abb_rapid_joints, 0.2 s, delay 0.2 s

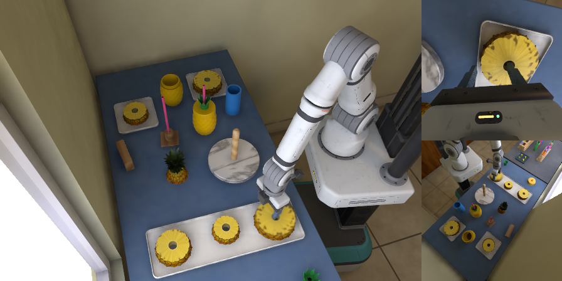R joints -36 24 136 0 21 9, 353 214 45, 0 0 -100, -46 89 0, 69. Torso joints 479. Camera 583 747 1162, -4 -59 -81, -100 7 0
MoveAbsJ [-36.2,23.6,135.5,-0.1,20.9,9.0], vmax, fine, tool0;
g_MoveTo 68.6;
Set_torso [478.8];

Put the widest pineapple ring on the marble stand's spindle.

MoveAbsJ [-36.1,26.5,135.9,0.9,17.2,7.9], vmax, fine, tool0;
